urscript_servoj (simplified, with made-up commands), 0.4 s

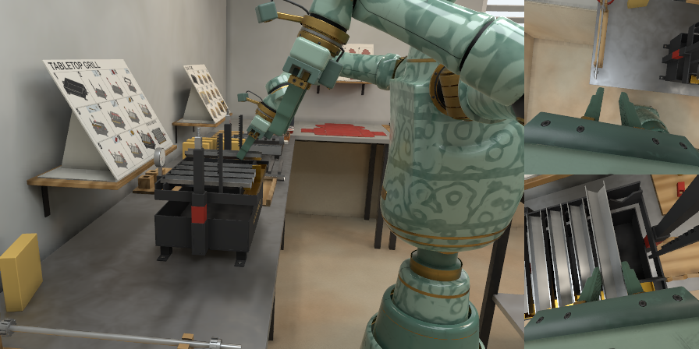R joints 107 33 -110 112 -143 82 64, 531 -126 218, 51 0 -86, 0 -100 0, 36. L joints 77 90 -42 122 132 -118 -115, 397 431 388, 39 2 -92, -10 -99 -7, 28. Torso joints 342. Base. Camera 365 1053 484, 9 -96 -27, -99 -10 3
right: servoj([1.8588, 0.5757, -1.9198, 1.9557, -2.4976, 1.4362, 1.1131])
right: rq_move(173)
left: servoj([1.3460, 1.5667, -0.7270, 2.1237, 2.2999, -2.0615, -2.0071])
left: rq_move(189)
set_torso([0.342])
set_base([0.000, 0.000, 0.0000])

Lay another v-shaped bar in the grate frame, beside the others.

right: servoj([1.7970, 0.5630, -1.9372, 1.9245, -2.5536, 1.4019, 1.1429])
right: rq_move(254)
set_base([0.000, 0.000, -0.0001])
